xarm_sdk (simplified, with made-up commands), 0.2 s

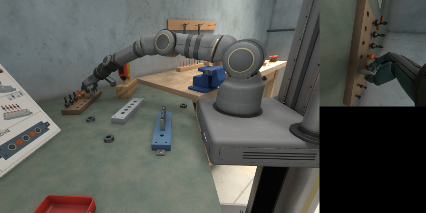R 721 -290 922, 40 -58 -71, 83 56 0, 11, tips 13 27 104, 20 50 106, 5 51 105. Base. Camera 262 509 1167, 10 -91 -39, -100 -9 -4
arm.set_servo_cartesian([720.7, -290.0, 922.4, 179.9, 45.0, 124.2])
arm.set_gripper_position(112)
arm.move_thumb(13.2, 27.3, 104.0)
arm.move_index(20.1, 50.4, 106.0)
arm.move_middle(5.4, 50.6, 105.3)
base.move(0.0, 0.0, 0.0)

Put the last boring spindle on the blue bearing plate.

arm.set_servo_cartesian([720.7, -290.1, 922.5, 179.9, 45.0, 124.2])
arm.set_gripper_position(0)
arm.move_thumb(13.7, 34.2, 101.8)
arm.move_index(19.2, 45.3, 104.7)
arm.move_middle(5.3, 47.4, 104.2)
